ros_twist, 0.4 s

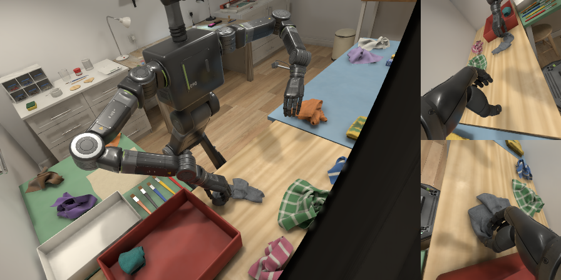R 341 -238 839, -6 -12 -99, 50 86 -13, 26, tips 15 26 124, 21 67 125, 4 68 125, -13 68 122, -27 70 110. L 346 244 969, 3 -7 -100, -37 92 -7, 62, tips 15 -8 124, 21 -85 125, 4 -85 125, -13 -86 122, -28 -88 110. Base. Camera 843 -561 1619, -63 44 -64, 68 72 -17

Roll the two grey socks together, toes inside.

right_twist: {linear: {x: 0.004, y: 0.006, z: 0.022}, angular: {x: 0.01, y: 0.00, z: -0.02}}
right_gripper: {position: 0.047}
right_thumb: {thumb_x: 0.000, thumb_y: -0.024, thumb_z: 0.000}
right_index: {index_x: 0.000, index_y: 0.022, index_z: 0.000}
right_middle: {middle_x: 0.000, middle_y: 0.022, middle_z: 0.000}
right_ring: {ring_x: 0.000, ring_y: 0.022, ring_z: 0.000}
right_little: {little_x: 0.000, little_y: 0.022, little_z: 0.000}
left_twist: {linear: {x: 0.000, y: 0.000, z: 0.000}, angular: {x: 0.00, y: 0.00, z: 0.00}}
left_gripper: {position: 0.062}
left_thumb: {thumb_x: 0.000, thumb_y: 0.000, thumb_z: 0.000}
left_index: {index_x: 0.000, index_y: 0.000, index_z: 0.000}
left_middle: {middle_x: 0.000, middle_y: 0.000, middle_z: 0.000}
left_ring: {ring_x: 0.000, ring_y: 0.000, ring_z: 0.000}
left_little: {little_x: 0.000, little_y: 0.000, little_z: 0.000}
cmd_vel: {linear: {x: 0.000, y: 0.000}, angular: {z: 0.000}}
